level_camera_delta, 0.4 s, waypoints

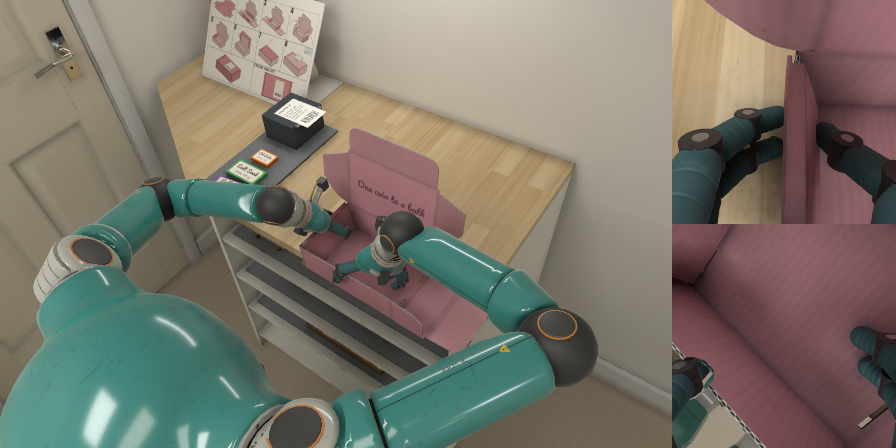R -23 875 645, -28 91 30, 96 27 10, 98, tips 0 -58 145, 12 54 147, -12 61 145. L -84 883 804, 40 78 47, 77 -1 -64, 18, tips 0 29 145, 12 -6 147, -12 -6 143. Base. Camera 913, -7 74 67, 100 10 0

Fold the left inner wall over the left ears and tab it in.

R498510496497502504498t500501500i500500500m500497502 L497500503501500501482t500476492i500524487m500507497 B500500500
